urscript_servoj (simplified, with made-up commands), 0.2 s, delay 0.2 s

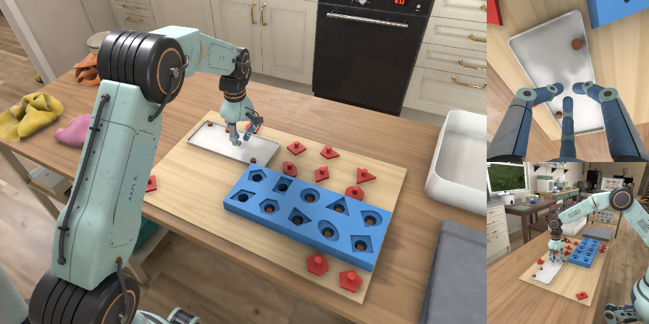R joints -8 31 82 -2 56 -122, 543 83 857, 0 1 -100, -66 75 0, 17, tips 0 -16 146, 15 9 146, -14 8 146. Torso joints 172. Base. Camera -78 -353 1526, 57 40 -71, 50 -86 -8
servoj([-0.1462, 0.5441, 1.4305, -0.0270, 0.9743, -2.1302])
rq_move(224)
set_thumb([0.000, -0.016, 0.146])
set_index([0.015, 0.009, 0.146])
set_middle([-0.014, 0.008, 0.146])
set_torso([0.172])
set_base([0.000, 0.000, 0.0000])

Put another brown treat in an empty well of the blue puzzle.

servoj([-0.0549, 0.4570, 1.5918, -0.0168, 0.9011, -2.2246])
rq_move(237)
set_thumb([0.000, -0.017, 0.147])
set_index([0.014, 0.008, 0.146])
